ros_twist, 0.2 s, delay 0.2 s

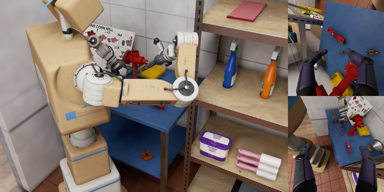R 355 -28 416, -18 76 -63, 96 28 7, 126, tips 0 -74 146, 0 74 147. L 393 284 148, 49 -49 -72, -64 36 -68, 46, tips 0 32 146, 0 -31 147. Base. Camera -214 -1123 1104, 36 74 -57, 89 -45 -2

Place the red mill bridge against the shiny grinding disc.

right_twist: {linear: {x: 0.000, y: 0.000, z: 0.000}, angular: {x: 0.00, y: 0.00, z: 0.00}}
right_gripper: {position: 0.126}
right_thumb: {thumb_x: 0.000, thumb_y: 0.000, thumb_z: 0.000}
right_index: {index_x: 0.000, index_y: 0.000, index_z: 0.000}
left_twist: {linear: {x: 0.122, y: -0.139, z: -0.093}, angular: {x: -0.42, y: 1.13, z: 1.22}}
left_gripper: {position: 0.046}
left_thumb: {thumb_x: 0.000, thumb_y: 0.000, thumb_z: 0.000}
left_index: {index_x: 0.000, index_y: 0.000, index_z: 0.000}
cmd_vel: {linear: {x: 0.000, y: 0.000}, angular: {z: 0.00}}
